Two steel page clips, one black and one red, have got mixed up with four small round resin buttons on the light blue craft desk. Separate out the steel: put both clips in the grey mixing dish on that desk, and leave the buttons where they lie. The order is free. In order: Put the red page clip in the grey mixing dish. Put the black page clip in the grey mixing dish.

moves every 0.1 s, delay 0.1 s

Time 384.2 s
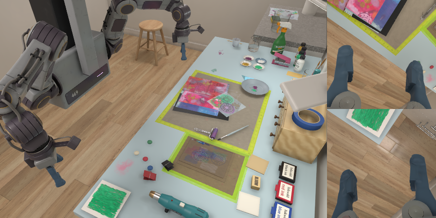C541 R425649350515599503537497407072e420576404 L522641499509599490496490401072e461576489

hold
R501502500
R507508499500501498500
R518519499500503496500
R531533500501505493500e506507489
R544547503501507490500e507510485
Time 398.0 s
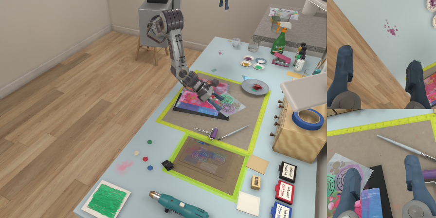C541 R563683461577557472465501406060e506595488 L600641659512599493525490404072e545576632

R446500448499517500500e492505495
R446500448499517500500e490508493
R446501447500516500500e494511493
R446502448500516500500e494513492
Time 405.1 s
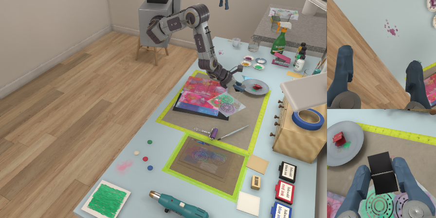C541 R599684499581559506508500400030e533596504 L600641659512599493525491404072e545576632

R549506556500485500500e529516528
R548508555500485500500e528520528
R545511550500487500500
R540512544500488500500
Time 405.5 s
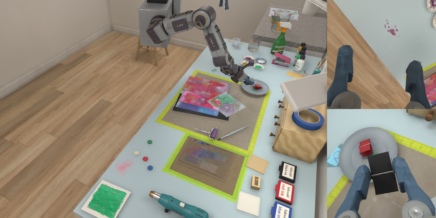C541 R616686517578559521525500403030e543601513 L600641659512599493525491404072e545576632

R531514534500491500500
R521515524500494500500
R512512514
hold
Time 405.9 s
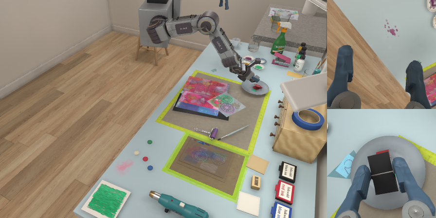C541 R625691527575559528535500406030e549610518 L600641659512599493525491404072e545576632

hold
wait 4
R500499499
hold
hold
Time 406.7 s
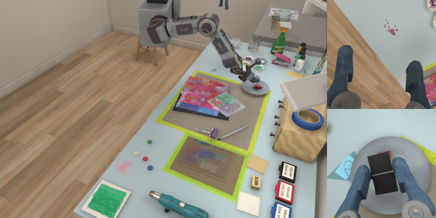C541 R627692529575559529535500406030e550612519 L600641659512599493525490404072e545576632

hold
R498511498499499502500
R495521497499499503500
R495529497499499503500
R496529499499500502500
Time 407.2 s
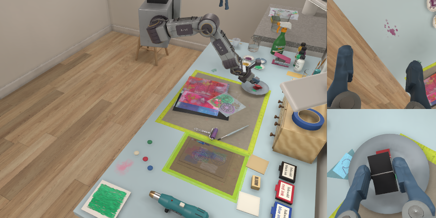C541 R626695528574561529536500407030e551613519 L600641659512599493525490404072e545576632

R499525500
R500520500
R500514500
R500509500500500500514
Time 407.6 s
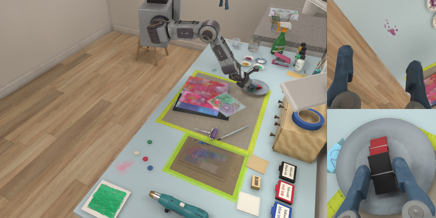C541 R626703528573562528536500407030e552620518 L600641659512599493525491404072e545576632

R499505500
R500502500
hold
hold
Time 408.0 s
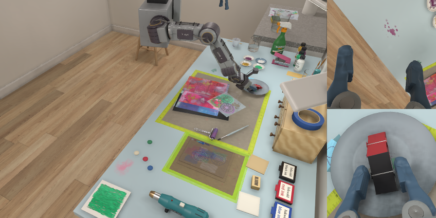C541 R625706528573562528536500407038e552622518 L600641659512599493525491404072e545576632

hold
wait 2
R499489500
R499478499500500500528e498480503
R496462498e494465503
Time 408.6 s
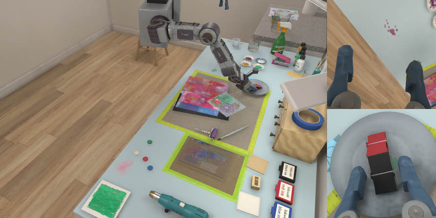C541 R625706528573562528536500407044e552622518 L600641659512599493525490404072e545576632

R493453497e489456503
R486449494e484452500
R481452492
R479461491
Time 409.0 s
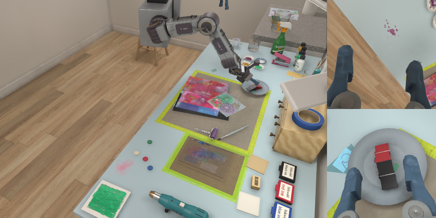C541 R623692527573562528536500407061e549609519 L600641659512599493525490404072e545576632

R481471493
R487483495
hold
hold
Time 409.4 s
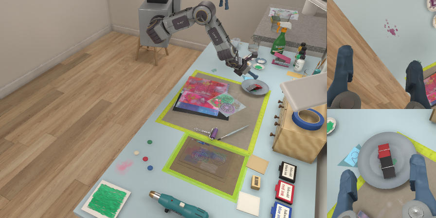C541 R617680524573562528536500407072e543598518 L600641659512599493525490404072e545576632

hold
hold
hold
hold
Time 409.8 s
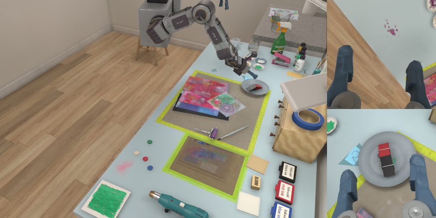C541 R616680524573562528536500407072e543597518 L600641659512599493525490404072e545576632

hold
hold
hold
hold
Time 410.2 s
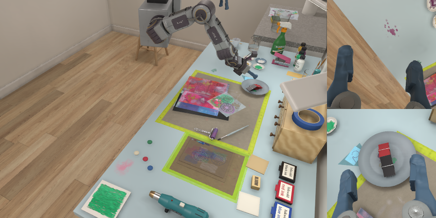C541 R616680524573562528536500407072e543597518 L600641659512599493525490404072e545576632

done
